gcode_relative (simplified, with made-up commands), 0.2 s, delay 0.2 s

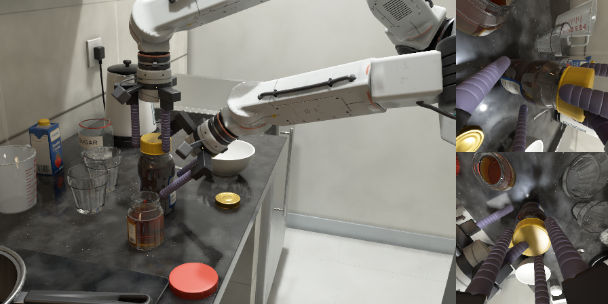R 718 -360 158, 0 0 -100, 94 -35 0, 64. L 705 -347 90, 53 -52 -67, 48 -46 74, 102. Camera 1054 500 506, -48 -80 -37, -87 50 4

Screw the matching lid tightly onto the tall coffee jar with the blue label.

T1 G91 G1 X-0.2 Y0.5 Z0.3 A0.0 B0.0 C0.0 S76.9
T2 G91 G1 X0.0 Y0.5 Z0.5 A0.0 B0.0 C0.0 S116.0
